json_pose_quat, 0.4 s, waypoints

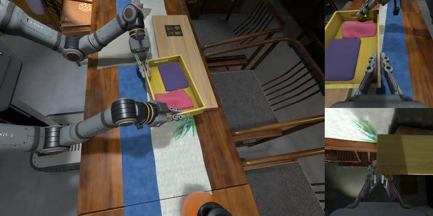R 693 -167 113, 81 12 -57, -14 99 0, 7. L 586 40 113, 12 -81 -58, -99 -14 0, 7. Camera 556 -377 637, 13 42 -90, 99 -15 8
{"right": {"position": [0.693, -0.167, 0.113], "rotation": [0.460, -0.064, 0.885, 0.032], "gripper": 0.007}, "left": {"position": [0.586, 0.040, 0.113], "rotation": [0.302, 0.672, -0.581, 0.347], "gripper": 0.007}}

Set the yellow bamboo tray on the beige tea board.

{"right": {"position": [0.748, -0.124, 0.096], "rotation": [0.460, -0.053, 0.886, 0.031], "gripper": 0.000}, "left": {"position": [0.648, 0.085, 0.096], "rotation": [0.306, 0.663, -0.588, 0.348], "gripper": 0.000}}
